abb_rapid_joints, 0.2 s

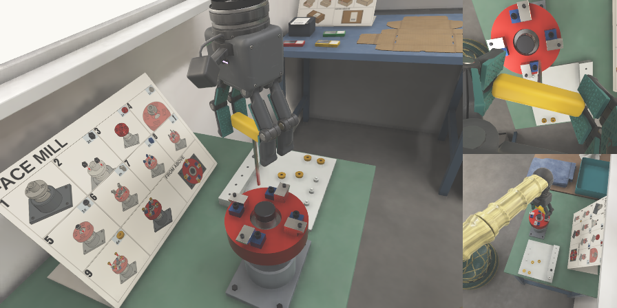R joints 126 11 61 85 -52 -76 8, 757 103 284, 0 -1 -100, 79 -61 1, 82. Torso joints 569. Base. Camera 658 434 522, 30 -73 -61, -95 -28 -14
MoveAbsJ [126.3,11.0,61.2,85.2,-51.9,-76.5,7.6], vmax, fine, tool0;
g_MoveTo 82.5;
Set_torso [568.5];
Set_base [0.0,0.0,0.0];

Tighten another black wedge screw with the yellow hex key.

MoveAbsJ [123.0,11.8,65.6,84.3,-56.0,-79.2,-17.1], vmax, fine, tool0;
g_MoveTo 72.6;
Set_torso [569.5];
